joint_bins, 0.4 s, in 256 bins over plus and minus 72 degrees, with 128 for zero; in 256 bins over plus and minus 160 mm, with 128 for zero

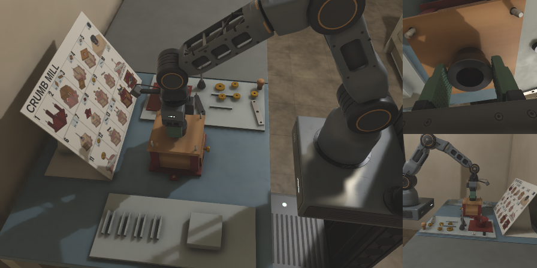R joints -7 26 99 -4 55 8, 524 46 136, 1 -6 -100, 3 -100 6, 56. Torso joints 520. Base. Camera 398 614 782, 7 -64 -77, -99 -12 2

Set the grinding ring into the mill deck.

130 128 128 134 127 122 124 128 128 128 128
